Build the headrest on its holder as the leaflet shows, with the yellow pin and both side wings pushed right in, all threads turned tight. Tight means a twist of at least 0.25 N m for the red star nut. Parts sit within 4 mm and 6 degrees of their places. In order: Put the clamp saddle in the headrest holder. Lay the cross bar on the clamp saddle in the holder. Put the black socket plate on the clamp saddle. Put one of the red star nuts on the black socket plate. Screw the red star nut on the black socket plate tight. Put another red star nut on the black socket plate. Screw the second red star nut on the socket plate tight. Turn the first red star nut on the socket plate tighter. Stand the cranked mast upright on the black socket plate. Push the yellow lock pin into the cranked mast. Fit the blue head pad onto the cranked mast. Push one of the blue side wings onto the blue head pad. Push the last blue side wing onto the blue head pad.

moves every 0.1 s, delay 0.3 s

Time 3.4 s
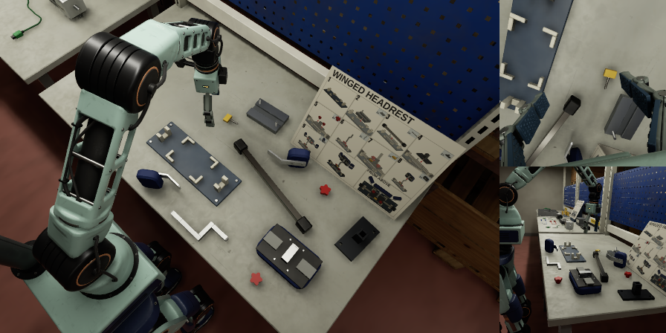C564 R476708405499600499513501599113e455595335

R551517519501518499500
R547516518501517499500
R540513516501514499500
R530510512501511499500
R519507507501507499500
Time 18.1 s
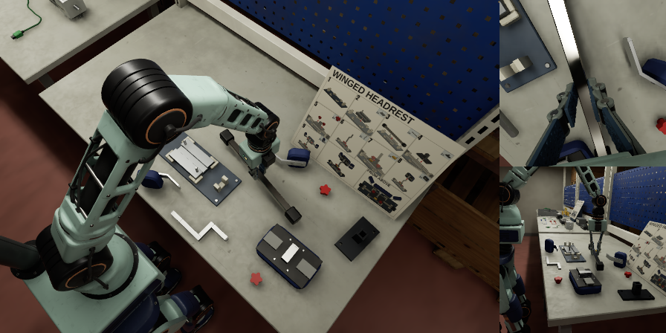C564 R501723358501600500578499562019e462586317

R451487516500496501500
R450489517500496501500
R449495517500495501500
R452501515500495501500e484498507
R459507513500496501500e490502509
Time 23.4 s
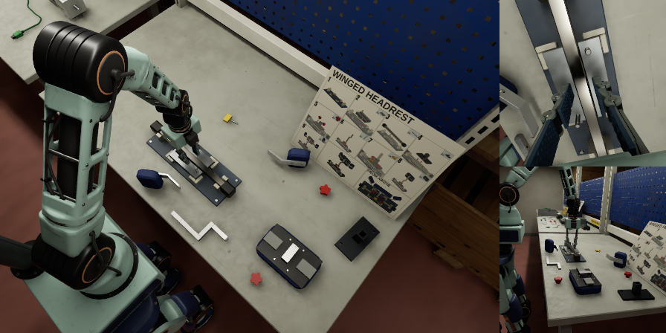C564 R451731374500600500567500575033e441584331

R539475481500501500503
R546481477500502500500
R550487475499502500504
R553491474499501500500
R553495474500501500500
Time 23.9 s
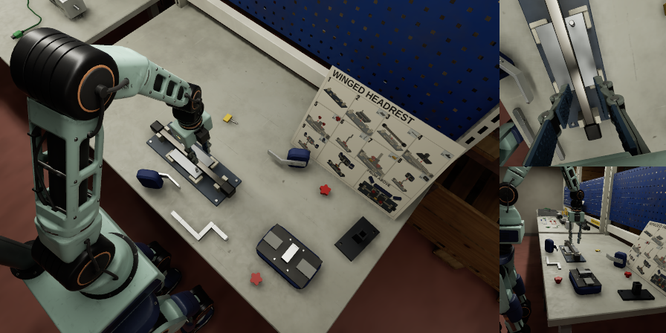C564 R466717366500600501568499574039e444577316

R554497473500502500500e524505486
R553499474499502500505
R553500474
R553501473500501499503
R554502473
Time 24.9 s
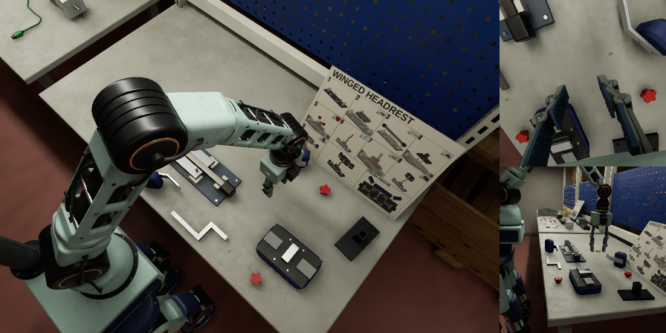C564 R525714338500600500571500570051e470586303

R552503474e526524489
R553502474500501499500e527528489
R554502473
R551501475500501499500
R548500477500502499500
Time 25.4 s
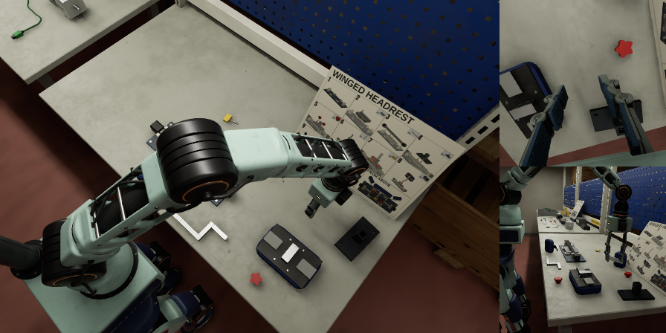C564 R551715325499600500573500569054e483596298

R540500480
R529500485
R519500491
R508500497
hold
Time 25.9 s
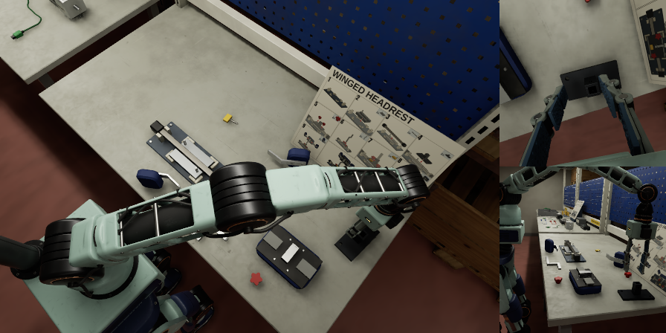C564 R579715311499600500574501567054e499619293

hold
hold
R500507501
R500515501
R500525501499500499500
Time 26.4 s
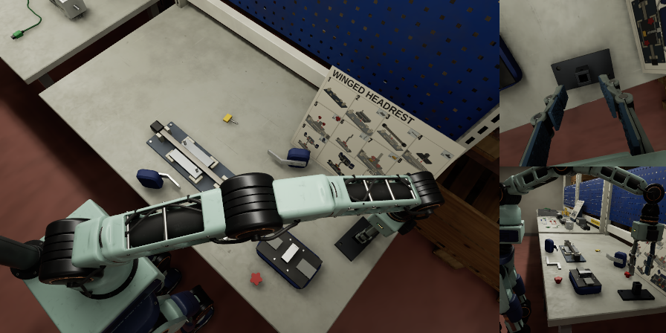C564 R582715309499600500574500567054e500621293

R500530501
R500530501
R500524501
R500516500
R500508500
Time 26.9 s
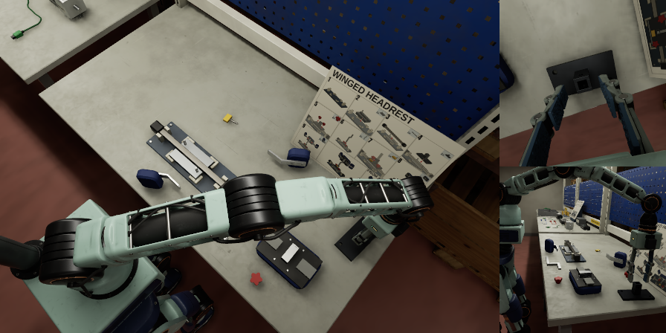C564 R582727310500600499574500567054e502627294

R501503500
R501501500
R500500500
R500500500500500500460
R500499500500500500460
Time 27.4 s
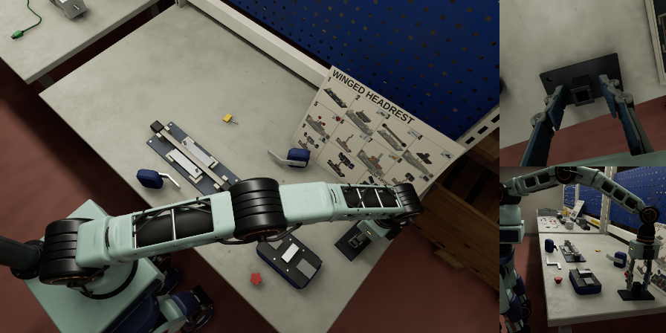C564 R583733310501600499574500567054e503630294

R500500500500500500460
R500500500500500499460
R500500500500500500466
hold
R500500500500500500500
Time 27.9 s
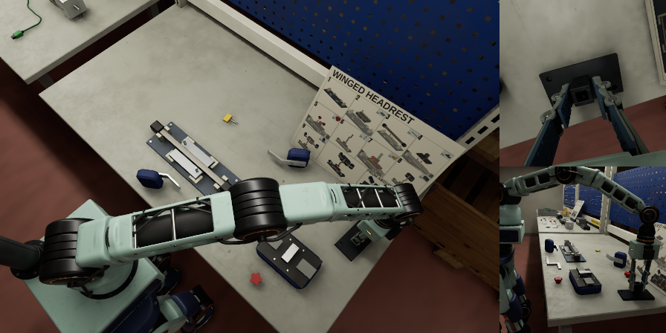C564 R582733310501600499574500567027e502630294

hold
hold
R500494500
R498488501
R492482504500497499500
R483480509500494500500
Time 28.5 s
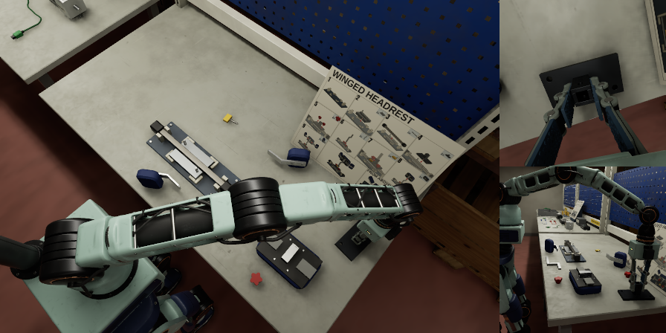C564 R583733310501600499574500567027e502629294

R471480515500490500500
R461484519500486501500e480460501
R453488523499483501500e478462502
R449491525499482501500
R447492526500483501500
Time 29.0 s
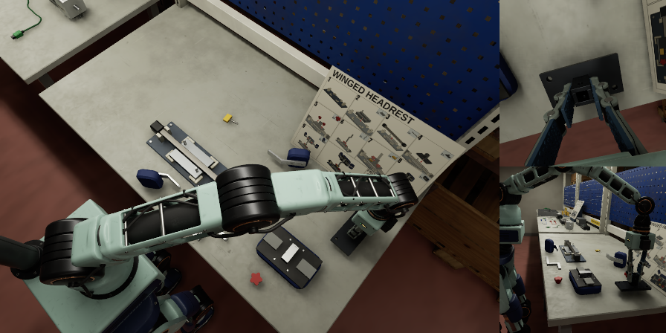C564 R575725313502600500568499573027e497616295

R447491526500483502500
R448492525500482502500
R449492526500482501500
R448492526500483501500
R447491526500483501500
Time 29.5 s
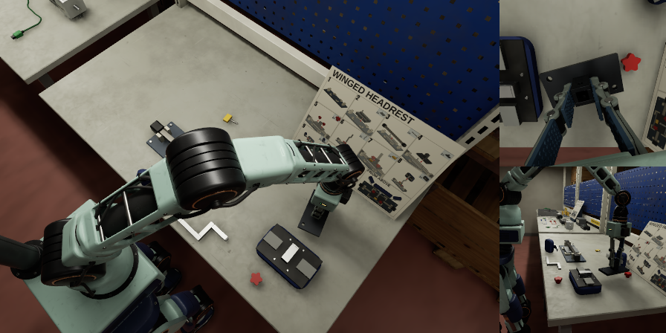C564 R547720327502600499540500592027e483596298

R448492525499483501500e479484504
R447492526500482502500e480486504
R448492526500482502500e479487506
R448493526500482501500e479489507
R448494526500481500500e480490507
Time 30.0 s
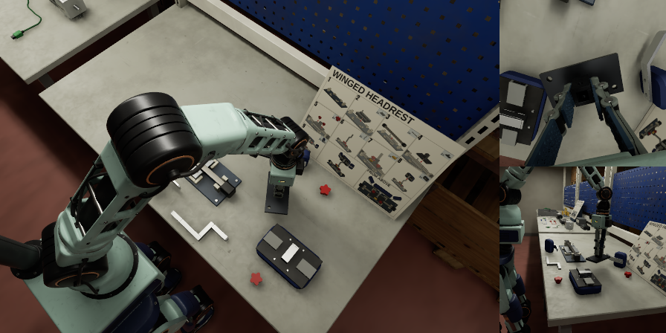C564 R518716341502600499507500600027e469584301

R448494526500481501500
R447495525500481501500
R446497526500480501500
R448498526500479501500
R450499525500479501500
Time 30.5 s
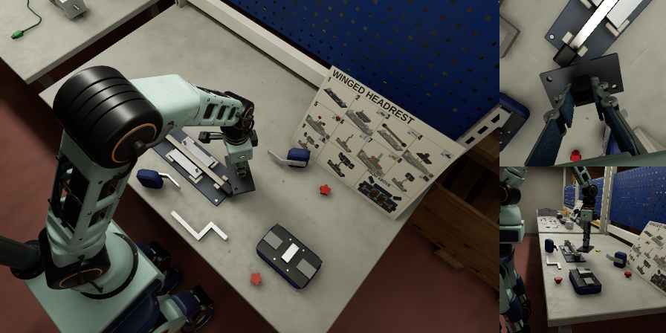C564 R486712357501600500468501595027e455577306

R453501523500481501500
R458502520500482501500
R470502515501486501500
R481501509501491501500
R491501504
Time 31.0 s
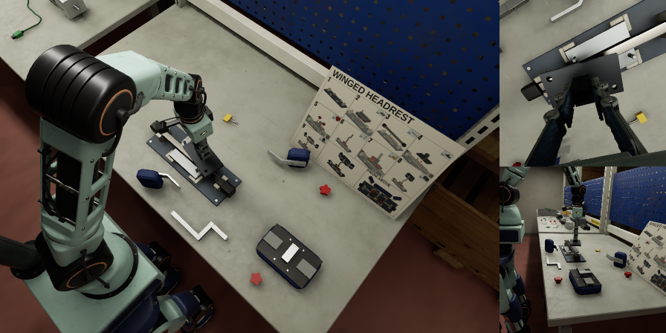C564 R458713370501600499434501575027e448577314

hold
hold
hold
hold
R500501500
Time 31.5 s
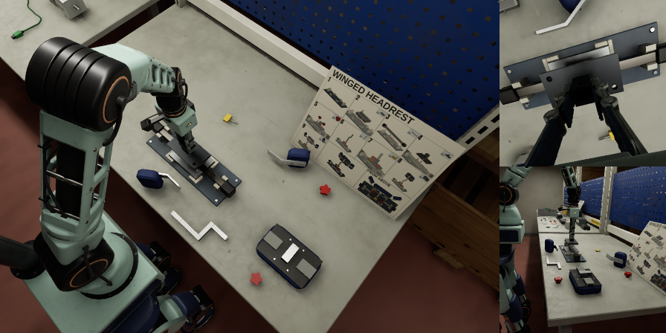C564 R451713374500600500426500567027e448578316

R500503500
R500505500500499500500
R500505500
R500505500
R500504500
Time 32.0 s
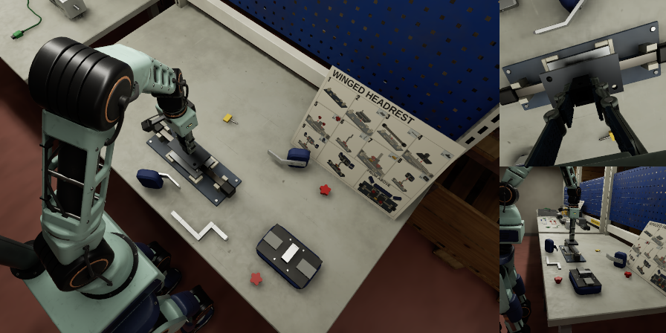C564 R451715374500600500426500567027e448578316

R500505500
R500505500
R500504500
R500504499
R500505499
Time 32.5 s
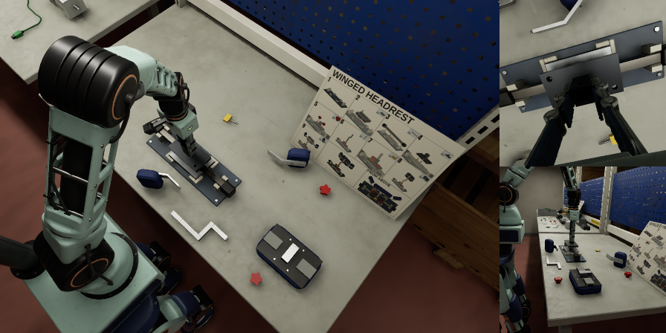C564 R451718374500600500425500567027e449580318

R500505500e505504502
R500504500
R500504500
R500505500
R500505500
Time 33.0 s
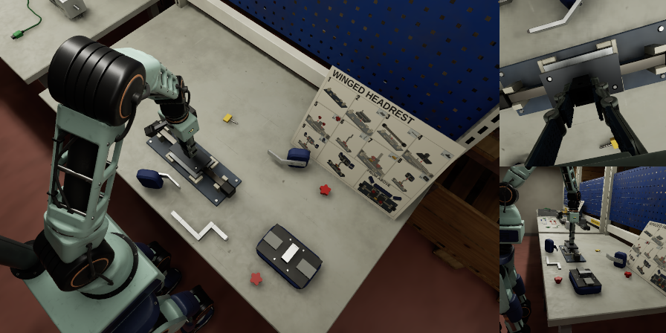C564 R451721374500600500425500566027e451581320

R500503500
hold
hold
R500499500
hold
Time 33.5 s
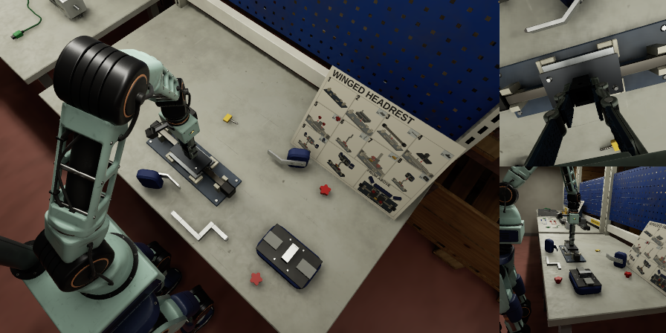C564 R451723374500600500425500567027e451583322

hold
hold
R500500500500500500514
hold
hold
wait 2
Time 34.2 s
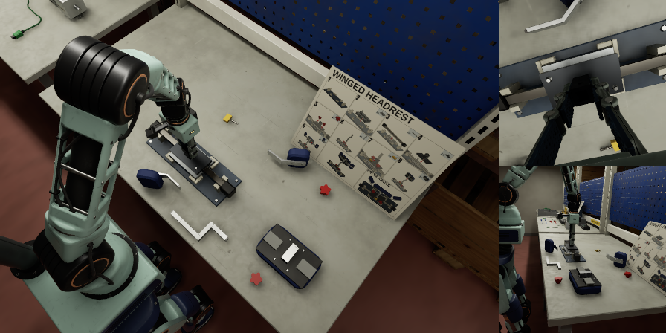C564 R451723374500600500425500566030e451583321

R500495500
R500489500
R500478499
R501467498500499500500
R505457495500496500500
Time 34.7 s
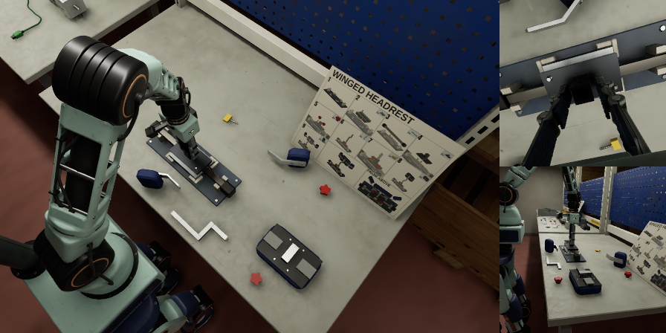C564 R451720374500600500425500567041e451581320

R509454492500494500503
R515455485500491500500
R522459478499488500507
R530470469499487500500
R535483463499487501503
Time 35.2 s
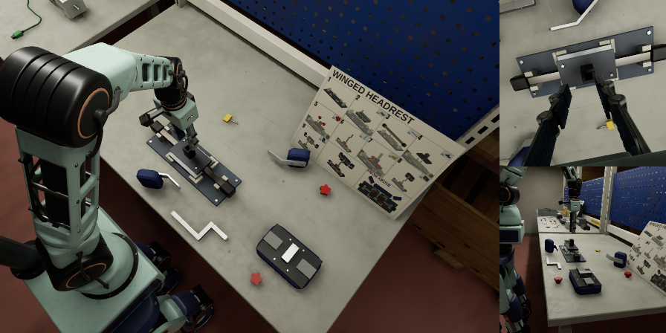C564 R454700371500600501421500561044e445574307

R536497458499487501500
R537506454499488500503
R535513452500489499500
R532517452500489499503
R529520453499490499500
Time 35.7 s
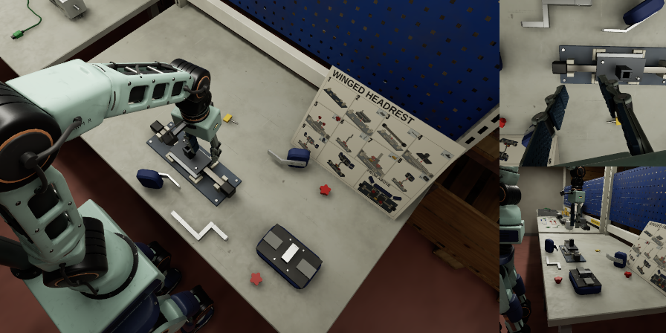C564 R471690352499600500408499540053e436568292

R529523452499491499500
R527524451499491500500e521505487
R524524450499491500500e523506484
R522524450500491499500
R521523450500491499503
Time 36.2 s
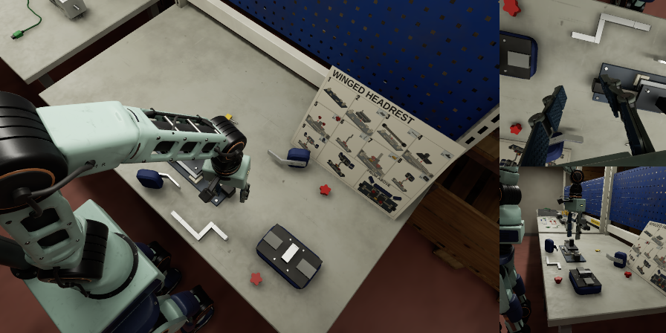C564 R488701326500600501402499522058e440568286

R519522449499491499503
R518521447499490499500
R514517451499490499500
R512514456499491499500
R509509467499493499500
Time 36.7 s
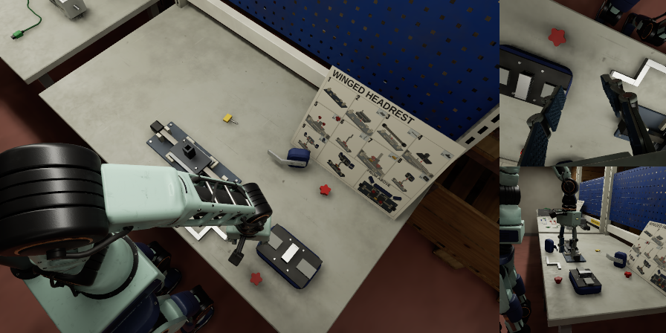C564 R500714298499600501400499504061e453572276

R505505479499496499500
R502501490
hold
R500500500
hold
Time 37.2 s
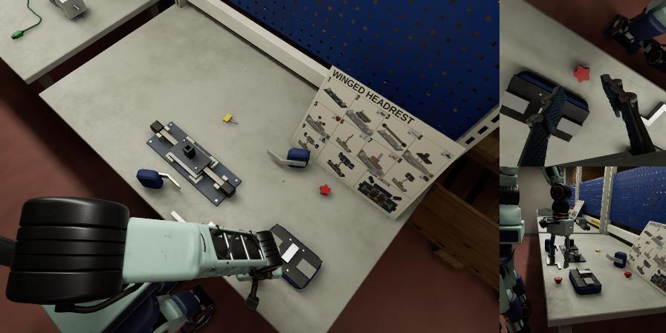C564 R505719279500600500400500491061e458576266

R500501500
R500507501
R500515501
R500525501500499500500
R500532501
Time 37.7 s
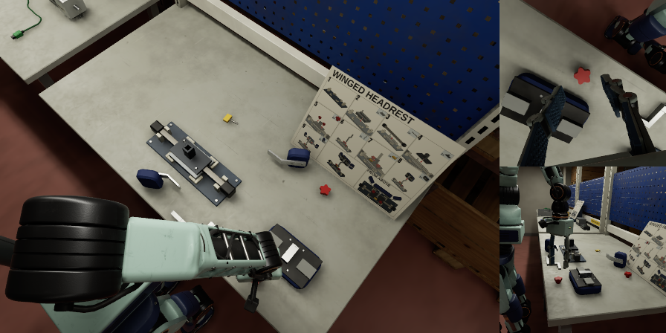C564 R505721279500600500400500491061e460577266

R500530501
R500523500
R500516500
R500509500500500500500
R500503500
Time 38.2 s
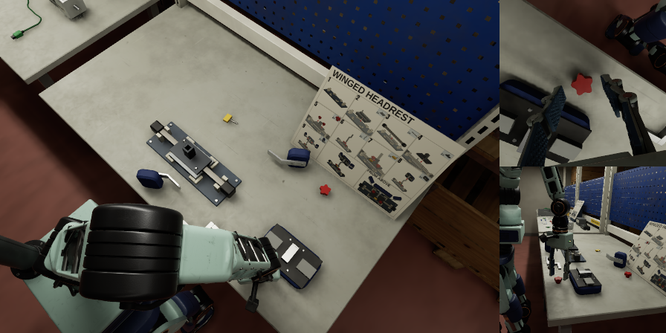C564 R505734279500600500400500490061e470583267

hold
R500500500
R500500500500500500460
R500500500500500500460
R500500500500500500460
R500500500500500500460
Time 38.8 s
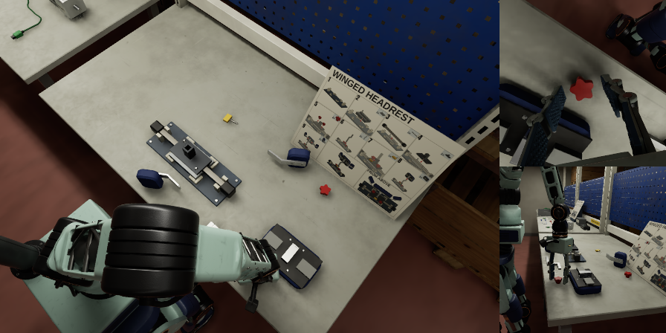C564 R505738279500600500400500490061e474586268

R500500500500500500461
hold
hold
hold
hold
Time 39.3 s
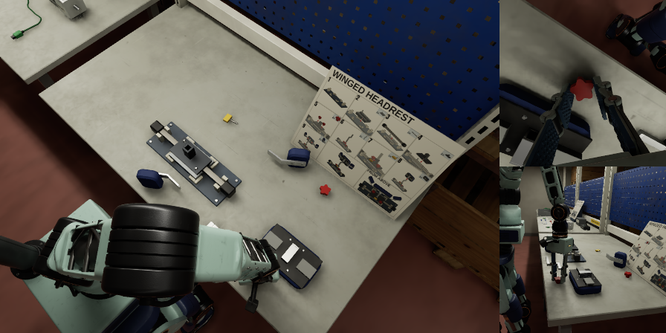C564 R505738279500600500400500490034e474586268

hold
R500495500
R500489502
R498483508500497500500
R496480517500494500500
R493479529500491500500
R492479539500488500500
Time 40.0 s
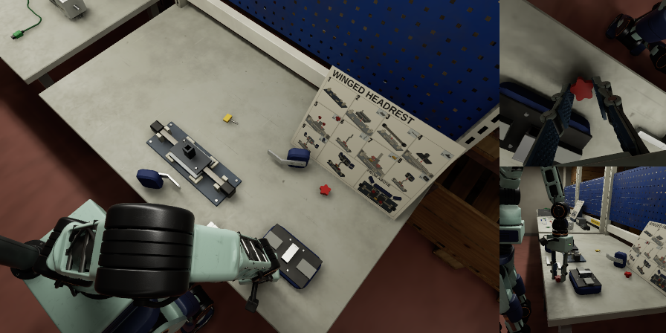C564 R505735280500600500400500491033e472585268

R489480547500486501500
R486481552500485501500
R484481552501485500500
R482480551501486500500
R481479549501487501500
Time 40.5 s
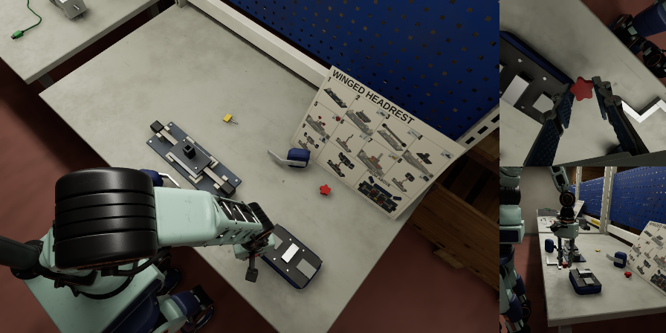C564 R501724297500600499404500472033e463578275

R480479550501487501500
R479480548501487501500
R477479548500487501500e492497510
R475479547500487500500e493498510
R473481547501487500500e494498512
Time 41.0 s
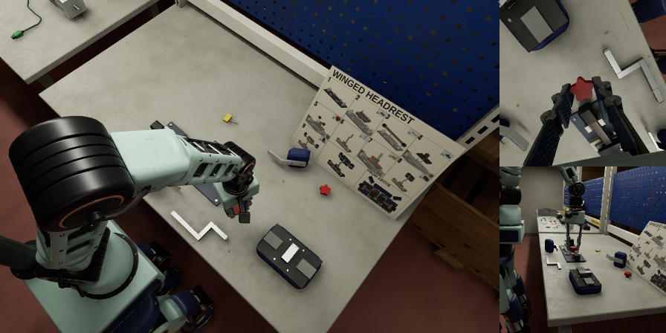C564 R491713325500600500415500447033e455573285

R471483547501486501500
R470484546501486501500
R468487546501485501500
R466492543500484500500
R464499543500482500500
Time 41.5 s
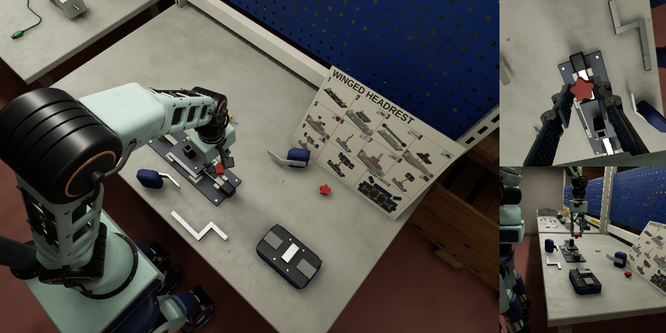C564 R474701354500600500433500425033e451572294

R465506540501481501500
R468517535501481501500
R471527530501481500500
R476533524501482500500
R483533516501486500500
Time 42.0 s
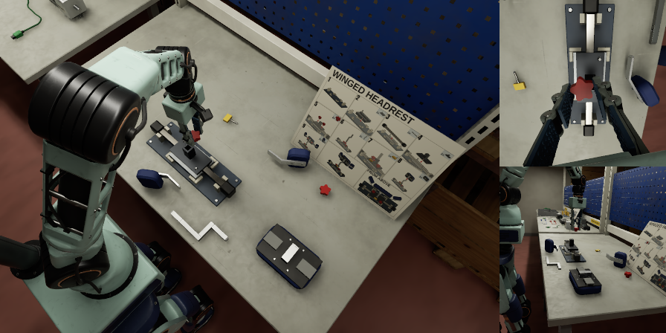C564 R457699375500600499458499409033e454577305

R490527509502490500500
R495519504501494500500
R498509501501497500500
hold
hold
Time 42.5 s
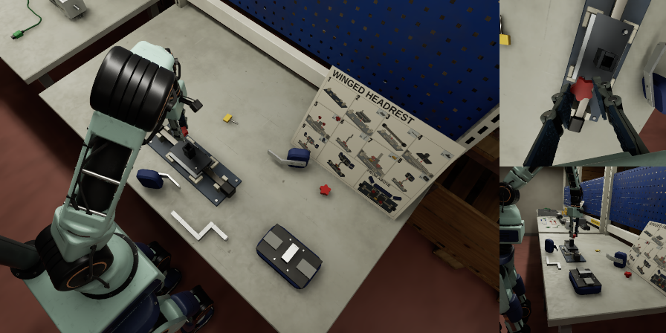C564 R445715387500600500487500401033e460588322

hold
R500503500
R500507499
R500510499499500501500
R500511499
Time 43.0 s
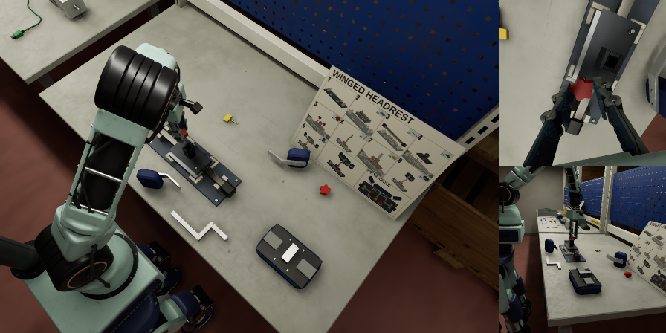C564 R445717387500600500490500401033e460589324

R500510500
R499508500
R499505500
R500503500500503500500
R500502500500521500500
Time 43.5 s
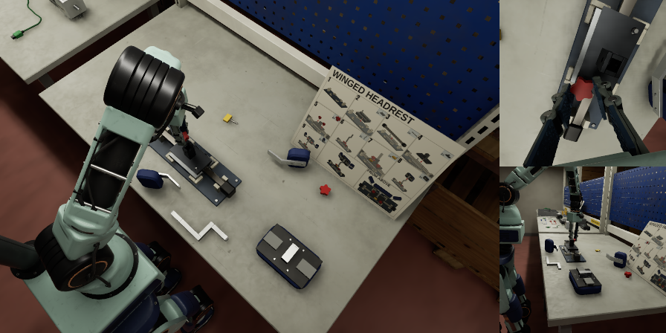C564 R445723387499600499490499401033e461592327

R501502500500540500500e489495504
R500502500499548500500
R500502500499549500500
R500502500499549500500
R500502500499550500500
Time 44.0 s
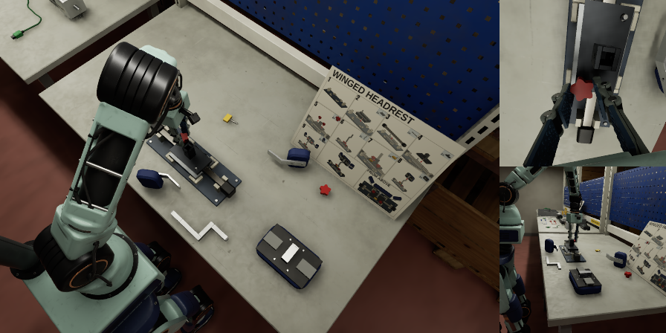C564 R444724387499600500459500409033e459590328

R500502499499550500500
R500502499499551501500
R500502499499550501500
R500502499499546501500
R499502499499529501500
